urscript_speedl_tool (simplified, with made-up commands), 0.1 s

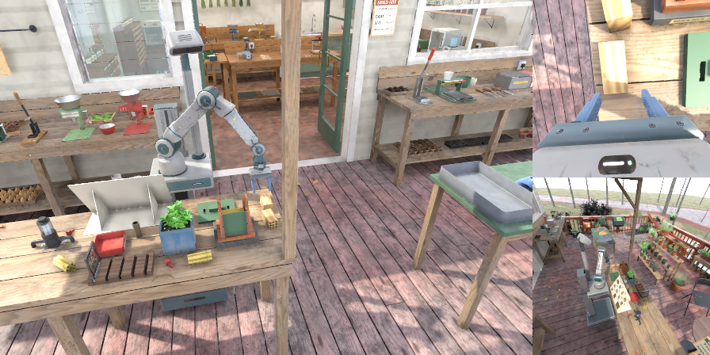R -50 957 1489, 5 97 -26, -98 0 -22, 72. Base. Camera 1034, -1 51 86, 100 3 0

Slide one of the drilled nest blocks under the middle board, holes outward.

speedl(in_tool([-0.002, -0.018, -0.001, 0.00, 0.00, 0.00]), a=5)
rq_move(87)
set_base([0.000, 0.000, 0.00])
